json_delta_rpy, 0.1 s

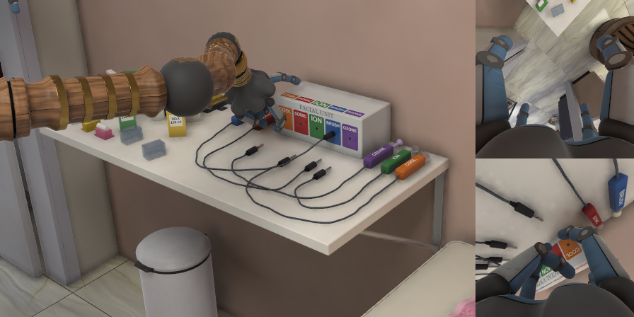R 976 -162 941, 50 0 -87, 87 0 50, 84, tips 0 35 122, 22 0 179, 0 139 161, -22 0 179. L 662 543 1244, 0 0 -100, 0 -100 0, 195, tips 0 110 179, 110 0 179, 0 -110 179, -110 0 179. Base. Camera -385 -1433 1783, 62 64 -45, 69 -72 -7

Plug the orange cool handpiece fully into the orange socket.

{"right": {"position": {"x": -8.9, "y": -1.6, "z": 7.3}}, "left": {"position": {"x": 0.3, "y": 0.1, "z": -0.2}}}
